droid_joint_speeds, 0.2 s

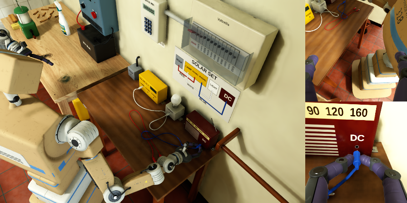R joints -18 23 47 94 -21 -14 122, 360 -697 38, 83 -48 -29, -51 -86 0, 7, tips 0 -11 146, 0 12 147. L joints 157 59 -138 124 -16 51 -166, 293 150 348, -9 -80 -59, -99 2 12, 126, tips 0 75 146, 0 -74 147. Torso joints 455. Base. Camera -344 -720 1140, 62 25 -75, 38 -93 0

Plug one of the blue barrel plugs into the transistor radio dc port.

[0.13, 0.05, -0.06, -0.11, 0.04, -0.03, -0.04, 1.00, 0.000, 0.000, 0.000, 0.000, 0.000, 0.000, 0.00, 0.00, 0.00, 0.00, 0.00, 0.00, 0.00, 0.00, 0.000, 0.000, 0.000, 0.000, 0.000, 0.000, 0.000, 0.000, 0.000, 0.00]
